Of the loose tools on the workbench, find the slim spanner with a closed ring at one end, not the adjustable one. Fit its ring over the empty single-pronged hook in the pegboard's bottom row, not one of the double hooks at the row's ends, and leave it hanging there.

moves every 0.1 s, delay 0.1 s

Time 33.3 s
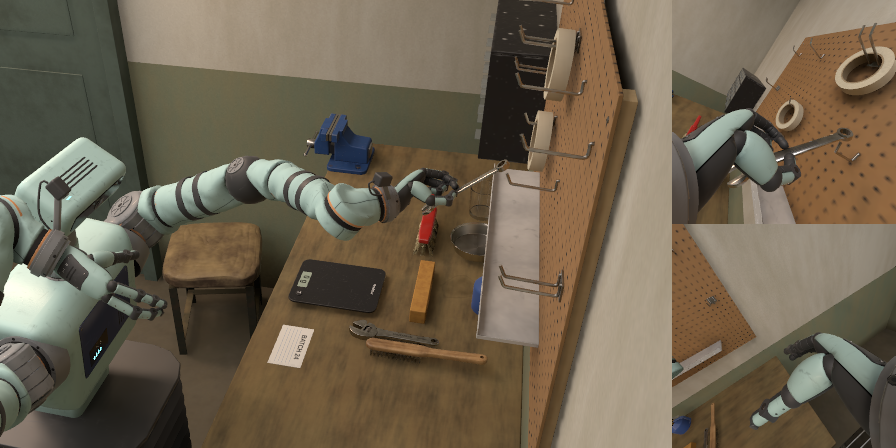C535 R433662448567550554550524417081t513490603i518589604m503590605e375682392 L550666511598511482481506402005t515474591i515453592m505462553e457683550

L501504502
L501505501
L502505501500500499500
L502506501499500497500
L504508501498500494500
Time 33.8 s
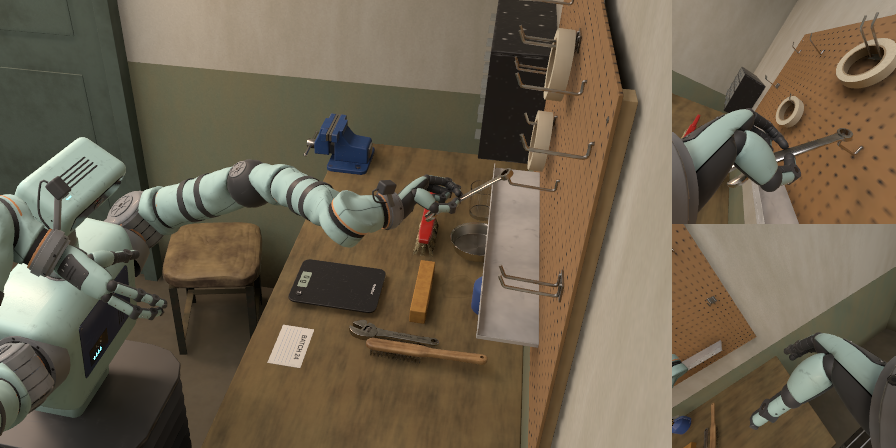C535 R433662448567551554550524417081t513490603i518589604m503590605e375682392 L551669510598510481481506402005t515474591i515453592m505462553e458685549

L506509501498500491500
L508511501498501489500
L510512501497502487500
L512512501496503484500t500494497i501506496
L513511500496504483500t500496498i501504497
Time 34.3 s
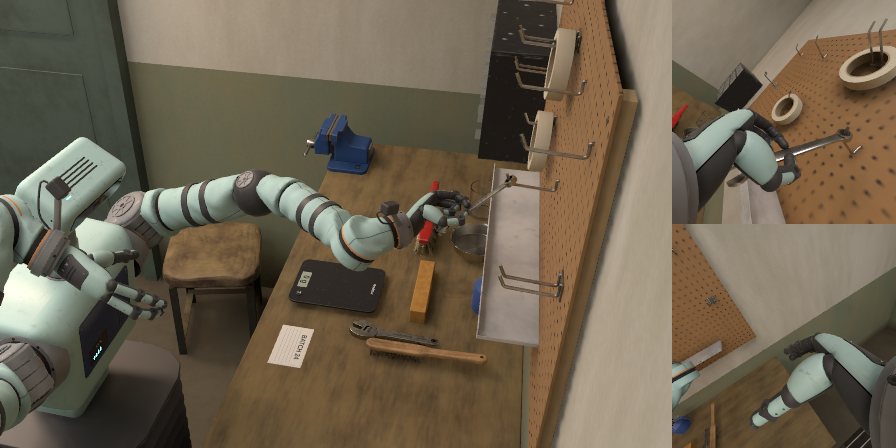C535 R433662448567551554550524417081t513490603i518589604m503590605e375682392 L556675510598492480480505402005t515474591i515453592m505462553e460691549

L514509500495505484500i501504498m500501501
L513508500495507485500m500501502
L512506501496508487500
L511505503497509490500i501505497
L508503503498508495500t501495498i501506497
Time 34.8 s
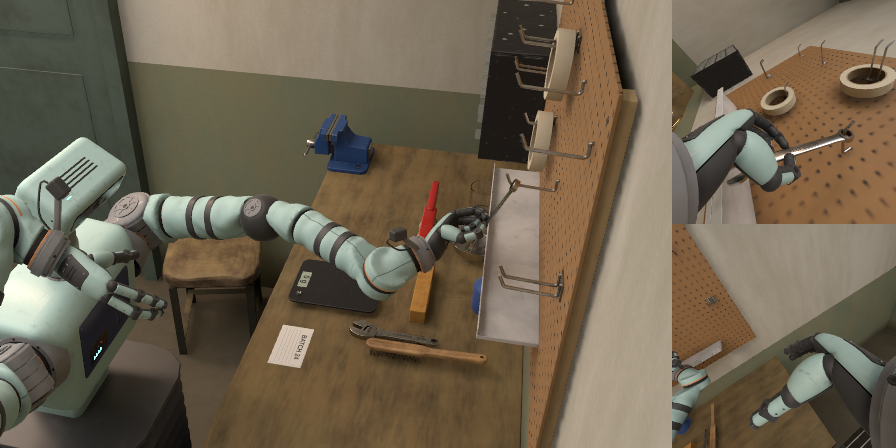C535 R433662448567551554550524417081t513490603i518589604m503590605e375682392 L564679509588463472471504404004t514474591i516453592m505463555e463702544

L504501503499506499500i501505497m500500499
L500499503500504500500t500497498i500504498
Lm500500501
hold
hold
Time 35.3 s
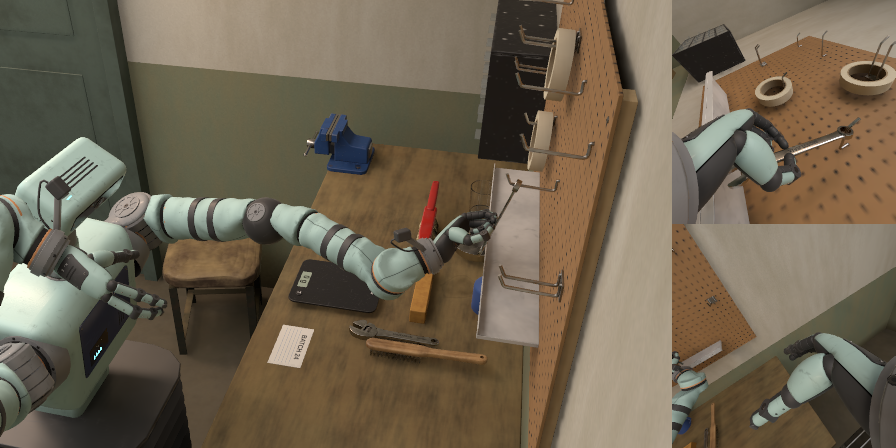C535 R433662448567551554550524417081t513490603i518589604m503590605e375682392 L567681509583459464462504408004t515474591i515453592m505463554e464704545

hold
hold
hold
L497498503
hold
hold
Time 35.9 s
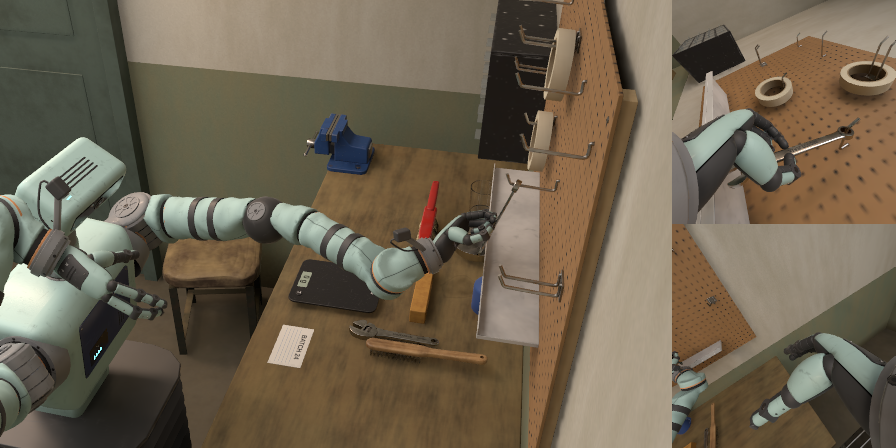C535 R433662448567551554550524417081t513490603i518589604m503590605e375682392 L567680509584459464462504408004t515474591i515452592m505463555e464703546

hold
Lt500498499i500502499
Lt501500500i500501500
Lt500501500i500499500
Lt500502500i500498500
Lt499503500i499495500m500500501
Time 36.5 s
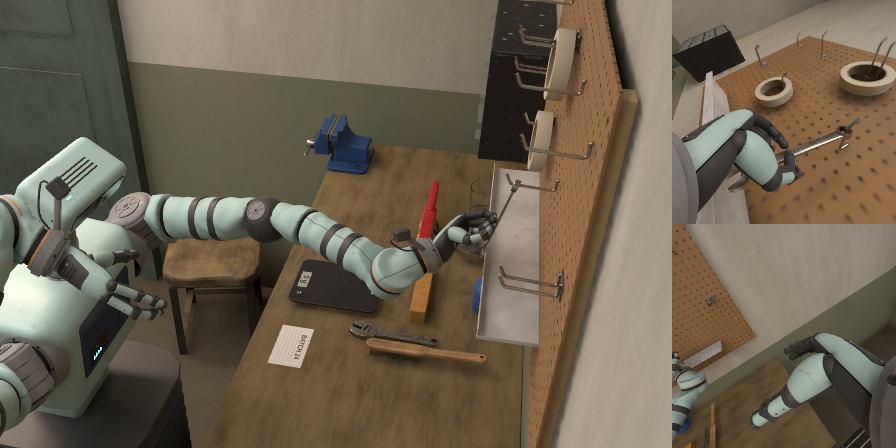C535 R433662448567551554550524417081t513490603i518589604m503590605e375682392 L567680509584459464462504408005t515475591i515452592m505463555e464703546

Lt499508500i499489499m500500502
Lt499508500i499489499m500500505
Lt499504500
Lm500500504
Lt500499500
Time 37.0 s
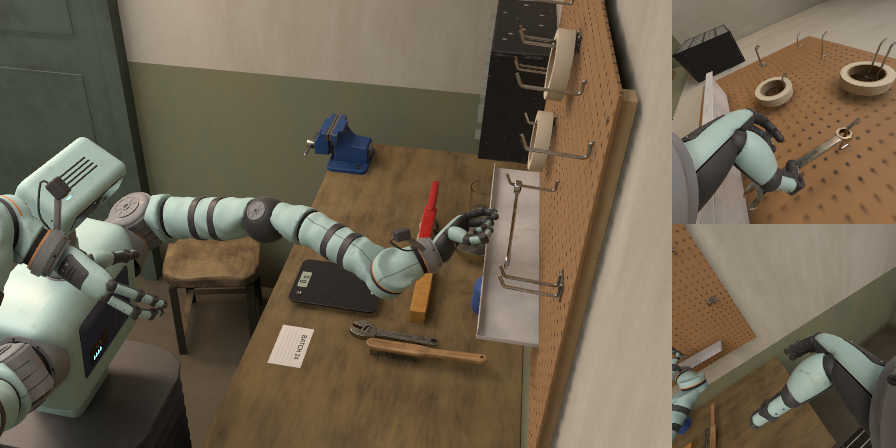C535 R433662448567551554550524417081t513490603i518589604m503590605e375682392 L567680509584459464462504408019t514483591i514440592m505463560e464703546

L496499503
L492499505m500500501
Re500500500 L485499507e501485519
L478500509e500480525
L471502511
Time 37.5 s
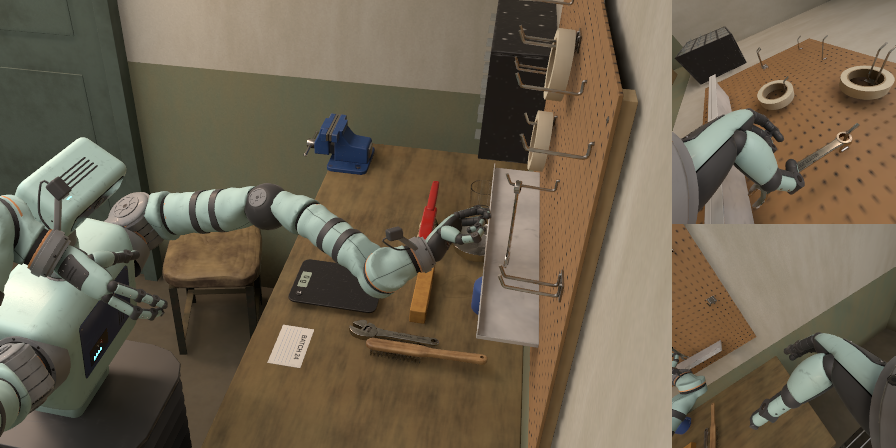C535 R433662448567550554550524417081t513490603i518589604m503590605e374682392 L562681510584459464462504408019t514482591i514439592m505463562e464699551

L463505511
L459505509
L463505506
L470505504
L477505503
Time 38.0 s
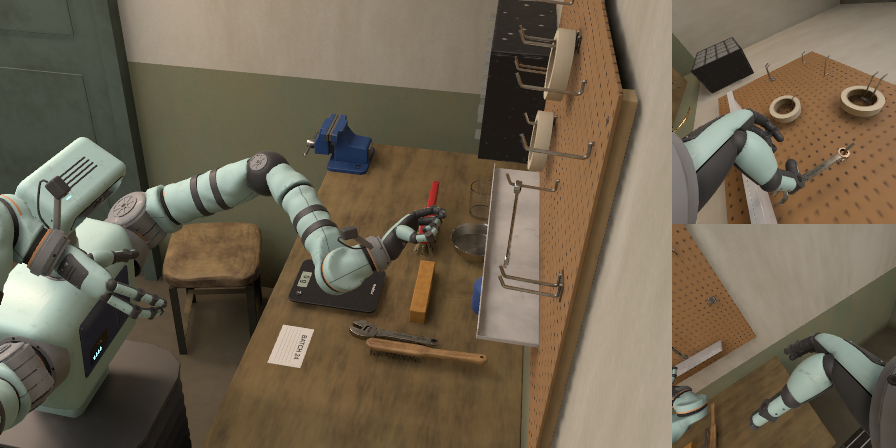C535 R433662448567550554550524417081t513490603i518589604m503590605e374682392 L543684515584459463462504408019t514482591i514439592m505463562e464691569

L485503503
hold
hold
hold
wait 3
L499498500
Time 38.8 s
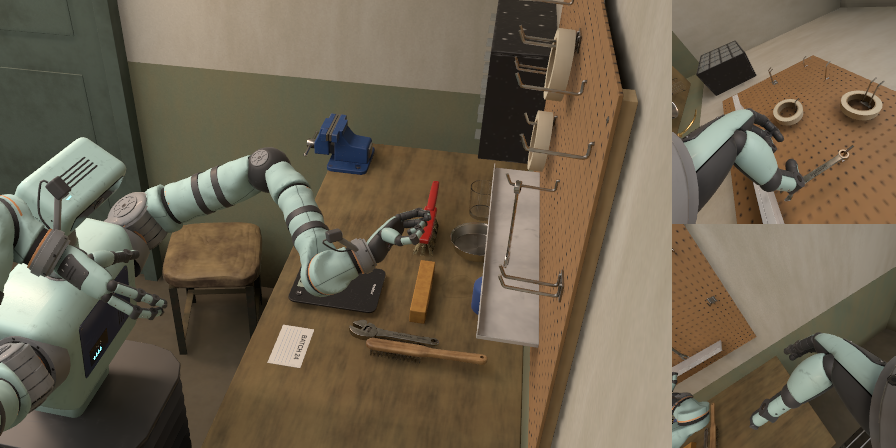C535 R433662448567551554550524417081t513490603i518589604m503590605e374682392 L538685515584459464462504408019t514482591i514439592m505463562e464691572

hold
L499499501
hold
hold
L499498502
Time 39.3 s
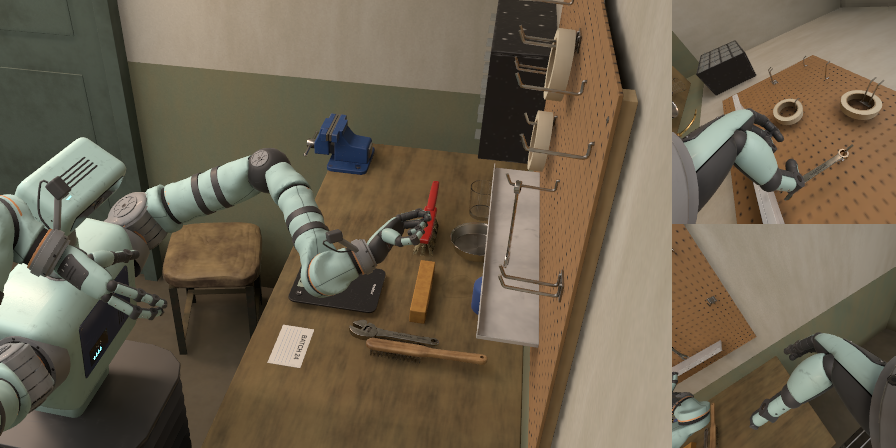C535 R433662448567551554550524417081t513490603i518589604m503590605e374682392 L539686515584459464462504408019t514482591i514439592m505463562e464691572

hold
hold
hold
hold
hold
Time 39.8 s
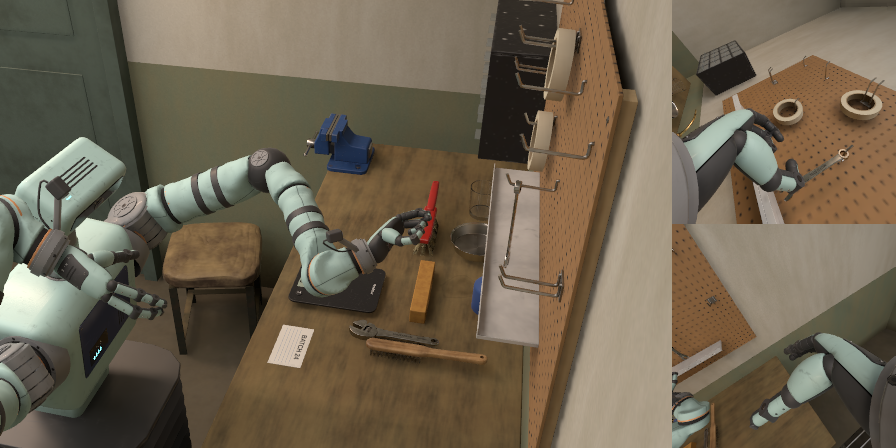C535 R433662448567551554550524417081t513490603i518589604m503590605e374682392 L539685515584459464462504408019t514482591i514439592m505463562e464691572

hold
hold
hold
hold
hold
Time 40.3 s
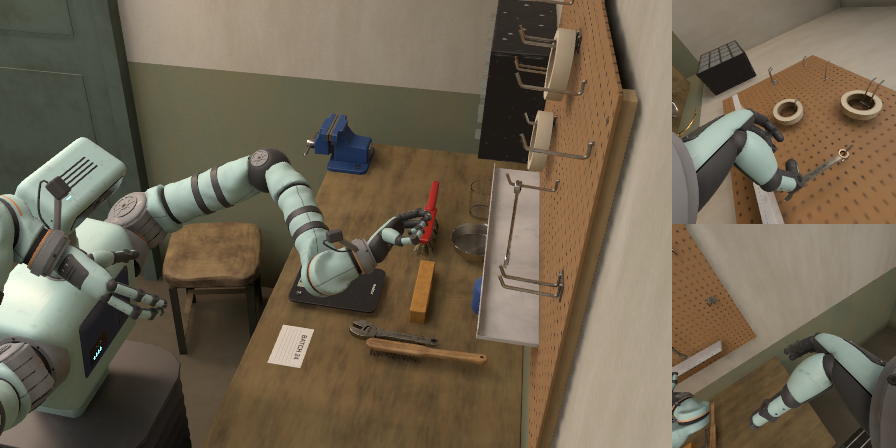C535 R433662448567551554550524417081t513490603i518589604m503590605e374682392 L539685515584459464462504408019t514482591i514439592m505463562e464691572

done
